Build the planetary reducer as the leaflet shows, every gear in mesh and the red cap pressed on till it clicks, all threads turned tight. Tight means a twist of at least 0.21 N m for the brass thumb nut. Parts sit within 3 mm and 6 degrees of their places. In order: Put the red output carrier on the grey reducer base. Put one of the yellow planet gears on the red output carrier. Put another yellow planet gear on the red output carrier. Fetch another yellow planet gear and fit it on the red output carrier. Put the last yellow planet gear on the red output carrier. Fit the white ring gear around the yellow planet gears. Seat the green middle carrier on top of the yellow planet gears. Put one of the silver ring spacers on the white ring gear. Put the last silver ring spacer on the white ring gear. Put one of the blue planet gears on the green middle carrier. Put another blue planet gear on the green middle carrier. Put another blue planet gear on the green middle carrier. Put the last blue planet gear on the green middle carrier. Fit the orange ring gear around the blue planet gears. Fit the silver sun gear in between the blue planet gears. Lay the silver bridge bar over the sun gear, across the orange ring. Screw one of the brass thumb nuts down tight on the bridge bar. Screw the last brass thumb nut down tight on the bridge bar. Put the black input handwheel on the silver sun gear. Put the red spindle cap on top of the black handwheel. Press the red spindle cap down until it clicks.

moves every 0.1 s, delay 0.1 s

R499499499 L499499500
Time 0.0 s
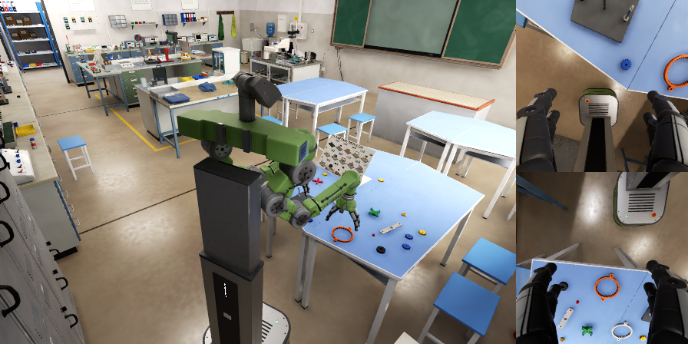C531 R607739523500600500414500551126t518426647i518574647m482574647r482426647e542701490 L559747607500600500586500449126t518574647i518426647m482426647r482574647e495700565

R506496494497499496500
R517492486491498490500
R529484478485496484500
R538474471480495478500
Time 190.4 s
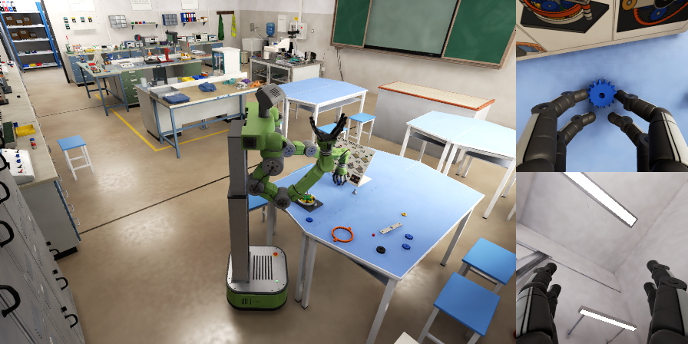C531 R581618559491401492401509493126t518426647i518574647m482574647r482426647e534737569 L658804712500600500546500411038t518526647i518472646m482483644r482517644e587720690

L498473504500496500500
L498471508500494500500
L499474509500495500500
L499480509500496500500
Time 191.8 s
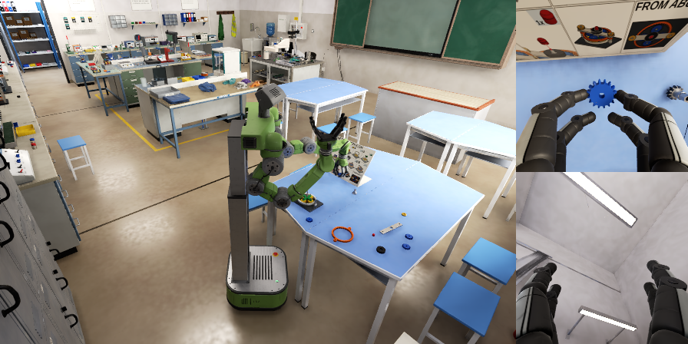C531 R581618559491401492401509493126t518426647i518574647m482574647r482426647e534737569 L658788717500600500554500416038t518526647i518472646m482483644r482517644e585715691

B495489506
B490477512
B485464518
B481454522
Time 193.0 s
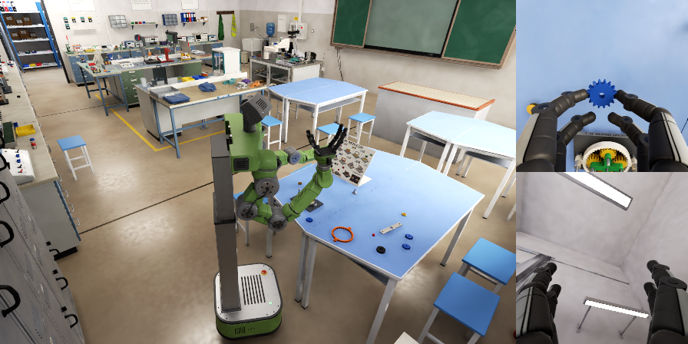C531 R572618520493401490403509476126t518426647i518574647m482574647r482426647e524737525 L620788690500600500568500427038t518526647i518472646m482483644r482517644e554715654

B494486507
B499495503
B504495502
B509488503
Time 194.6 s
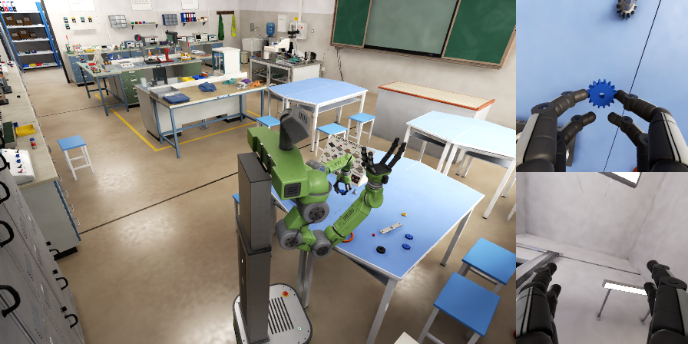C531 R620618483494401490407509465126t518426647i518574647m482574647r482426647e569737481 L649788656500600500576500435038t518526647i518472646m482483644r482517644e584716613

B542438516
B541439516
B540441515
B538444514
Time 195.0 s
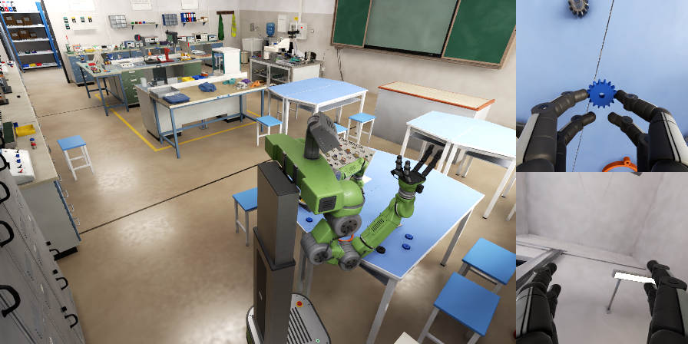C531 R646618467495401489408509461126t518426647i518574647m482574647r482426647e595737463 L666788642500600500579500438038t518526647i518472646m482483644r482517644e604716596

B536446514
B533450513
B531454512
B528459511
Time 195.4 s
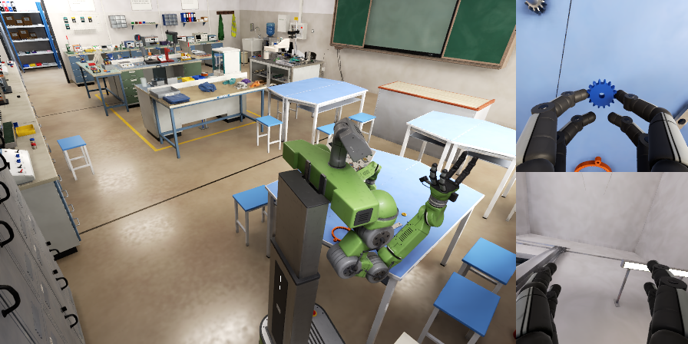C531 R668618455495401489410509457126t518426647i518574647m482574647r482426647e618737449 L682788630500600500581500441038t518526647i518472646m482483644r482517644e621716581

B524463510
B520469508
B516475506
B512482504
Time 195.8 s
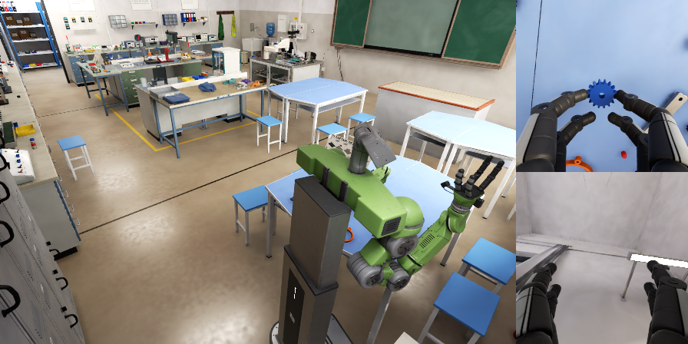C531 R684618447495401489411509455126t518426647i518574647m482574647r482426647e635737439 L693788623500600500583500444038t518526647i518472646m482483644r482517644e634716572

B508488503
hold
hold
hold
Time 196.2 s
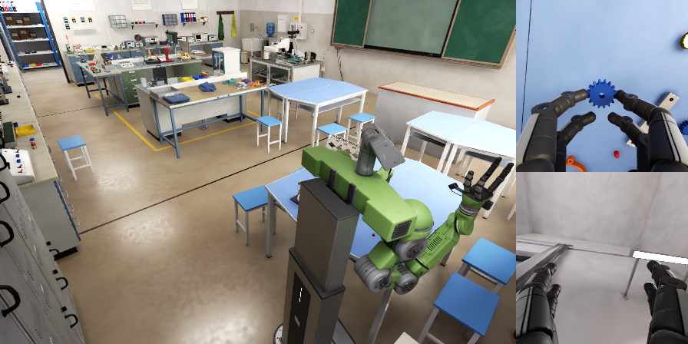C531 R688618445496401489411509454126t518426647i518574647m482574647r482426647e641737436 L696788620500600500583500444038t518526647i518472646m482483644r482517644e639716568

hold
hold
hold
L500499498500500500500
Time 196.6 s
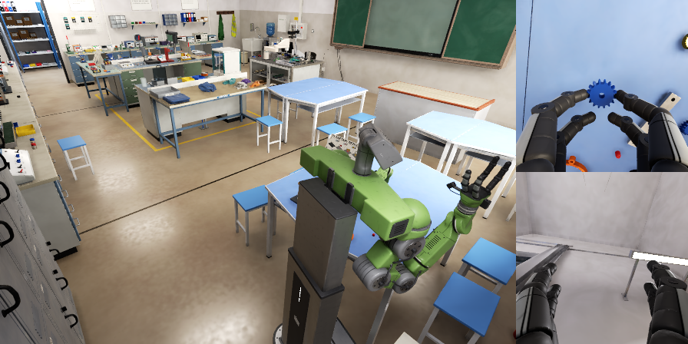C531 R687618446495401489412509454126t518426647i518574647m482574647r482426647e641737436 L695788621500600500583500444038t518526647i518472646m482483644r482517644e639716569

hold
hold
L487497502500498500500e492508499
L475494505500495500500e483515497
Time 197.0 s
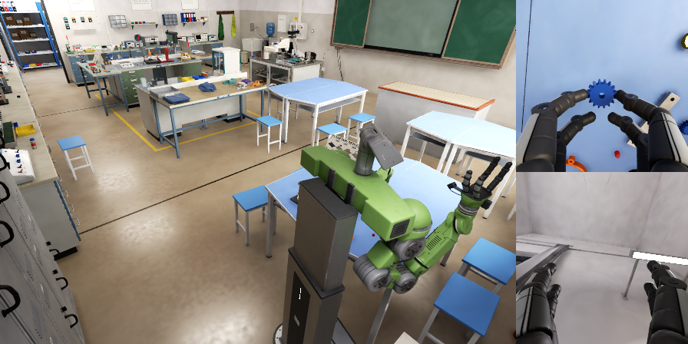C531 R688618446495401489411509454126t518426647i518574647m482574647r482426647e641737436 L695788621500600500583500444038t518526647i518472646m482483644r482517644e639716569

L462493507500491500500
L453490510500487500500
L448490511500484500500
L448490512500483500500
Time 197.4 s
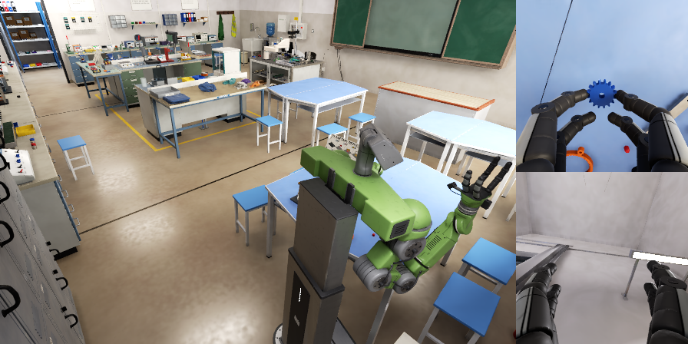C531 R687618446495401489412509454126t518426647i518574647m482574647r482426647e641737436 L678785625501600500591499457038t518526647i518472646m482483644r482517644e629722566

L449491512499481501500
L449490512499480501500
L449490511499479501500
L448490511500478501500
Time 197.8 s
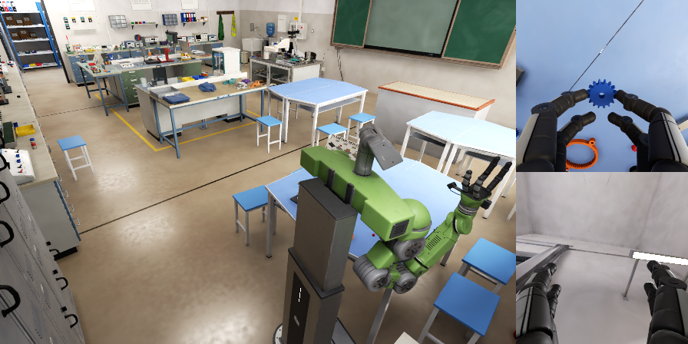C531 R687618446495401489411509454126t518426647i518574647m482574647r482426647e641737436 L657781630501600500599499484038t518526647i518472646m482483644r482517644e617725565

L448490511500478501500
L448490511500478501500
Re500501500 L448490512499478501500e481494502
L448490512499478501500
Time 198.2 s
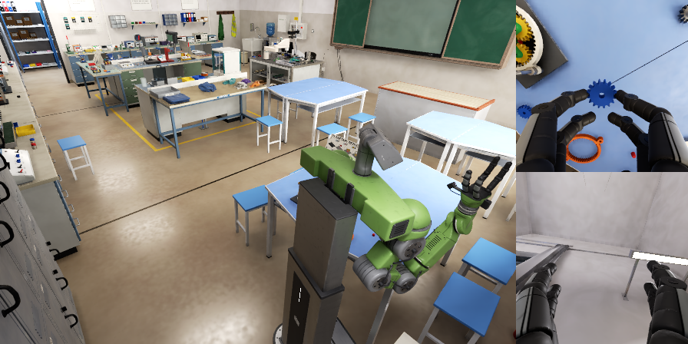C531 R687618446495401489411509454126t518426647i518574647m482574647r482426647e641737436 L636777635501600501599499516038t518526647i518472646m482483644r482517644e607726564

L449490511500479501500
L449492510500480501500
L449494510500482501500
L449499509500483501500
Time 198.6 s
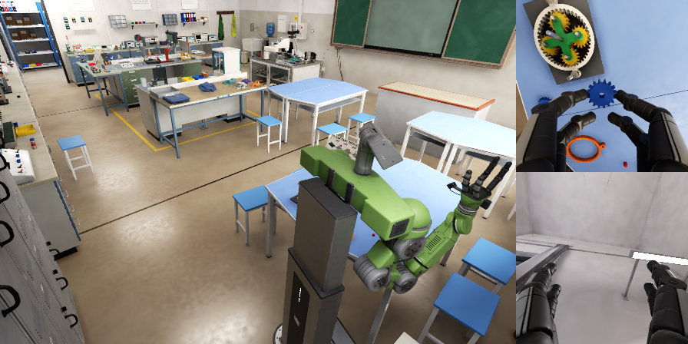C531 R687618446495401489411509454126t518426647i518574647m482574647r482426647e641737436 L614774640500600500590500544038t518526647i518472646m482483644r482517644e599724565

L453508508500485501500
L461516508500487501500
L477524505500492501500
L492528501
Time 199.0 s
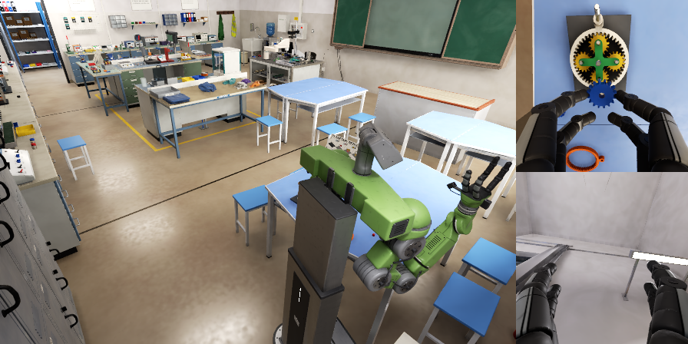C531 R687618446495401489412509454126t518426647i518574647m482574647r482426647e641737436 L596778644500600500579500562038t518526647i518472646m482483644r482517644e592726567

L499525499500499500500
L500517498
L500507498501500500500
L500502498
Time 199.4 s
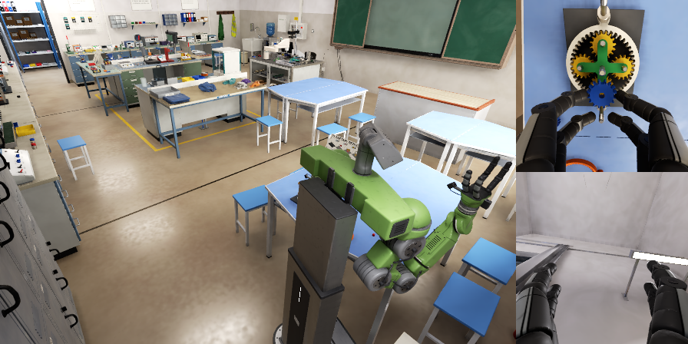C531 R688618446495401489411509454126t518426647i518574647m482574647r482426647e641737436 L595788644500600499578501563038t518526647i518472646m482483644r482517644e591730568

hold
hold
hold
hold
L499500500
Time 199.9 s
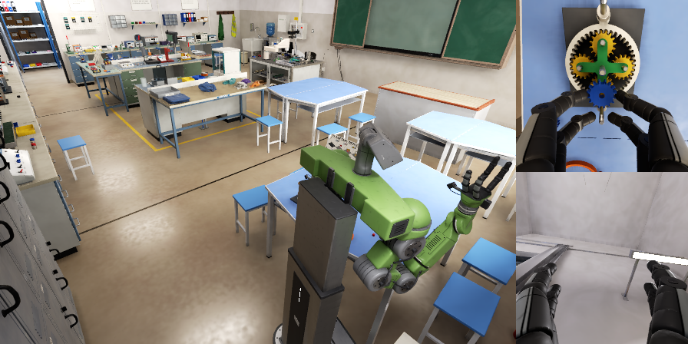C531 R687618446495401489411509454126t518426647i518574647m482574647r482426647e641737436 L596788644500600500578501563038t518526647i518472646m482483644r482517644e591731567

L499502500501499500500
L499504499
L500505499
L500506499
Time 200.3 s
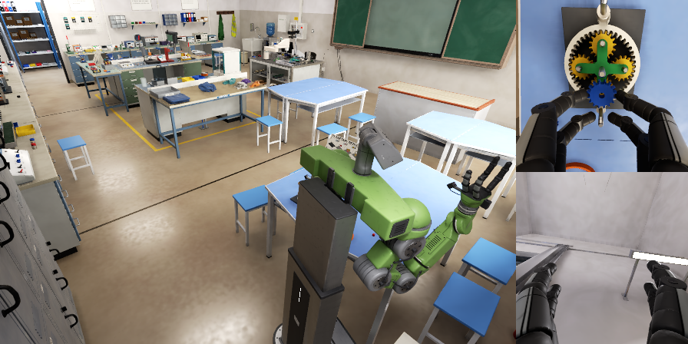C531 R687618446495401489411509454126t518426647i518574647m482574647r482426647e641737436 L595789644500600500577500564038t518526647i518472646m482483644r482517644e591732567

L500506499
L499505498
L499505498
hold
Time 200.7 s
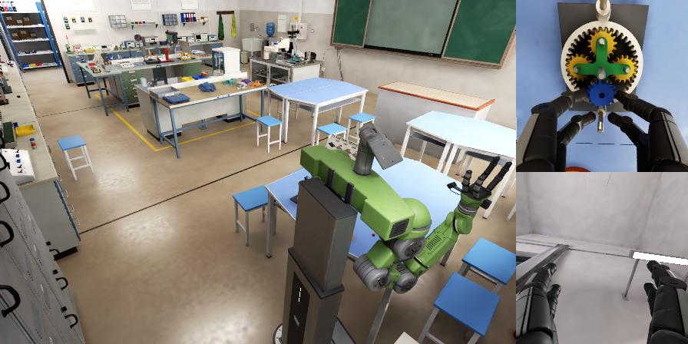C531 R688618446495401489411509454126t518426647i518574647m482574647r482426647e641737436 L596792644499600500577500564038t518526647i518472646m482483644r482517644e591733567

hold
hold
hold
Lt500496499i500505499
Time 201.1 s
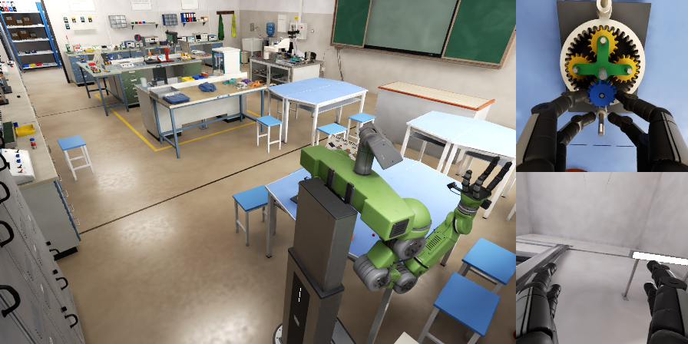C531 R687618446495401489411509454126t518426647i518574647m482574647r482426647e641737436 L595793644500600500577500564038t518526647i518472646m482483644r482517644e591733567

Lt500501500i500501500
Li500499500m500499500r500501500
Lt500502500i500498500m500498500r500502500
Lt500502500i500498500m500497500r500503500
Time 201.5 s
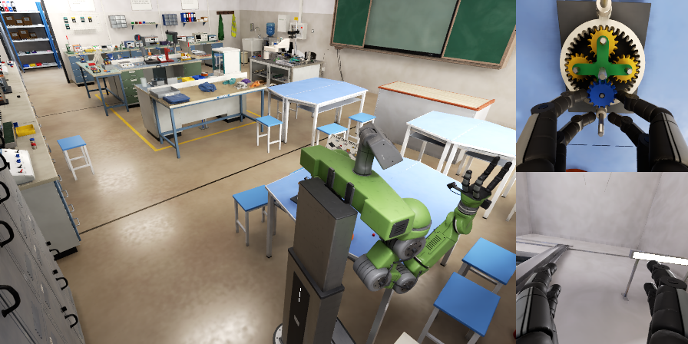C531 R687618446495401489412509454126t518426647i518574647m482574647r482426647e641737436 L596793644499600500577500564040t518528647i518471646m482483644r482517644e591733567

Lt500503500i500497500m500496500r500504500
Lt500505500i500494500m500488502r500511502
Li500496500m500488502r500512502
Li500499500m500490502r500510502
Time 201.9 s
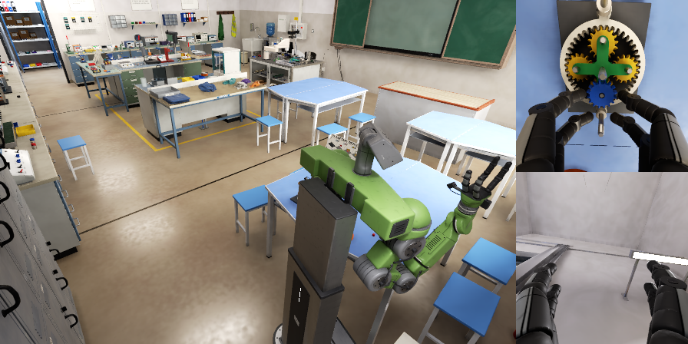C531 R687618446495401489411509454126t518426647i518574647m482574647r482426647e641737436 L596793644499600500577500564047t518531647i518468646m482478644r482522644e591733567

L499499499m500494501r500506501
hold
hold
L500493499
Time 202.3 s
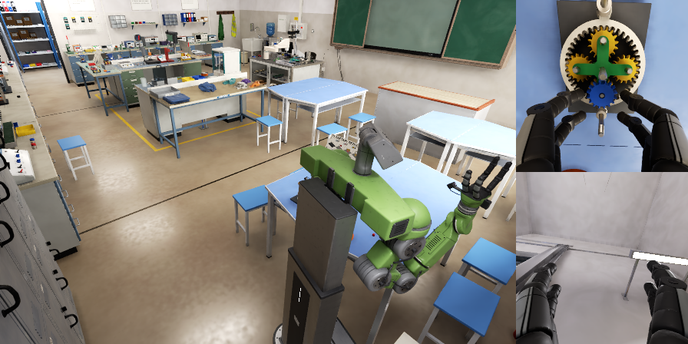C531 R687618446495401489411509454126t518426647i518574647m482574647r482426647e641737436 L595793644500600500577500564051t518533647i518467646m482468646r482532646e591733567

L500487499
L500480499
L499476499
L499473499
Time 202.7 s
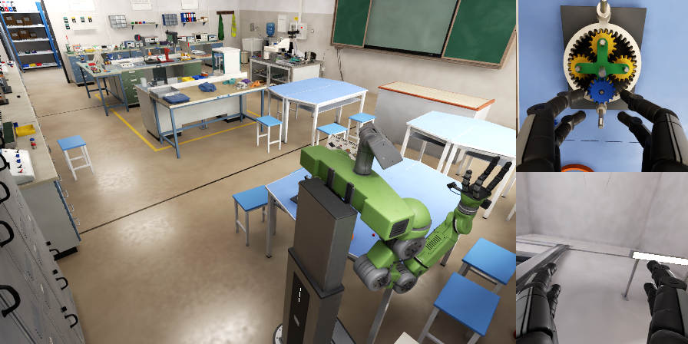C531 R687618446495401489412509454126t518426647i518574647m482574647r482426647e641737436 L596789644500600501577500564051t518533647i518467646m482467646r482533646e591731567

L499473498500498500500
L498474493500492500500
L496475486500484500500
L494482476499475500500
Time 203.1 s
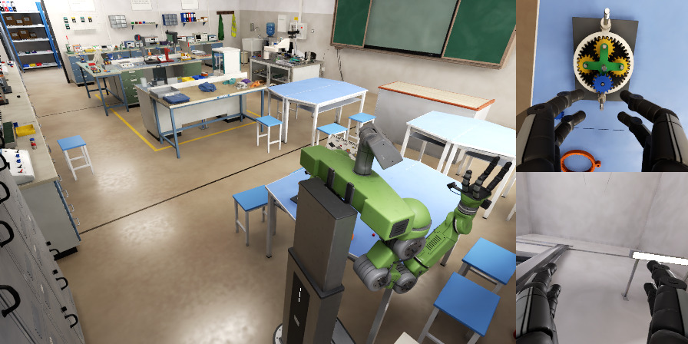C531 R687618446495401489411509454126t518426647i518574647m482574647r482426647e641737436 L595778643500600501574500567051t518533647i518467646m482467646r482533646e591727566

L493489467499468500500
L494497464499465500500
L496502465499464500500
L498508467499465499500
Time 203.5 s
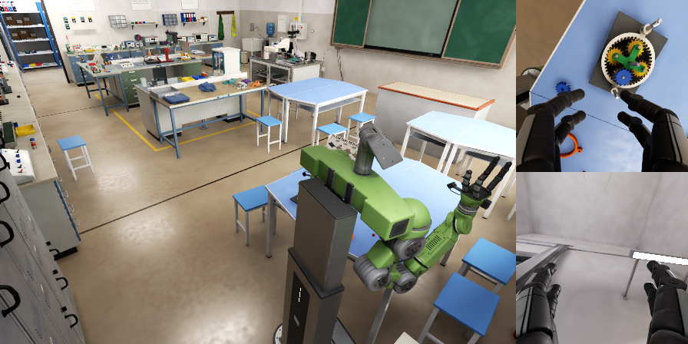C531 R687618446495401489411509454126t518426647i518574647m482574647r482426647e641737436 L593773631500600501540499592051t518533647i518467646m482467646r482533646e590729556

L498513470499465499500
L496519473499464500500
L495524475499464500500
L492530476499465500500
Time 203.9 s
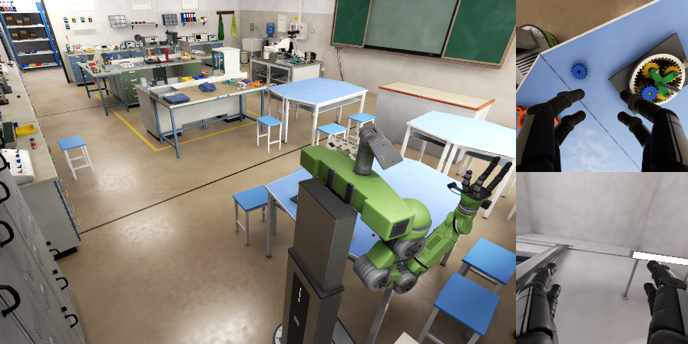C531 R687618446495401489412509454126t518426647i518574647m482574647r482426647e641737436 L592778619500600501490499599051t518533647i518467646m482467646r482533646e589737544

L491532477499466500500
L491529480499474500500
L493522485499483500500
L496512491500491500500
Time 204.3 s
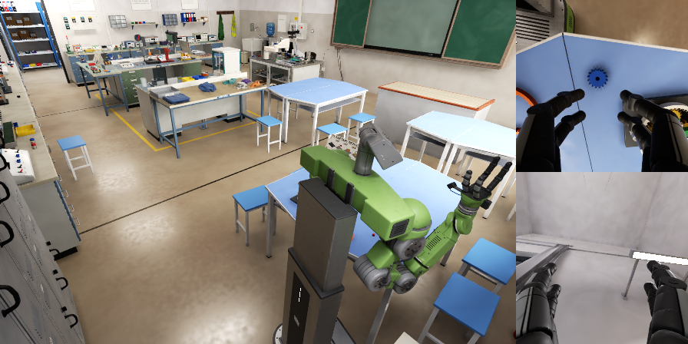C531 R687618445495401489411509454126t518426647i518574647m482574647r482426647e641737436 L589790610500600500446500584051t518533647i518467646m482467646r482533646e589746535

hold
L499500499
hold
hold
hold
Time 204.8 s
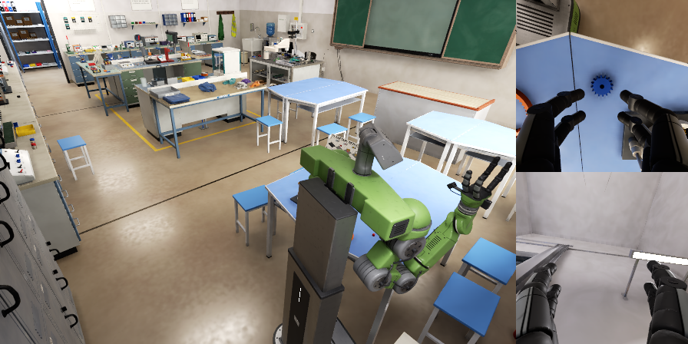C531 R687618446495401489411509454126t518426647i518574647m482574647r482426647e641737436 L588794608500600500439500579051t518533647i518467646m482467646r482533646e589748532

L500500500
hold
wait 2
L501513500500505500500t500501500i500499500m500498500r500502500
L502525499500508500500
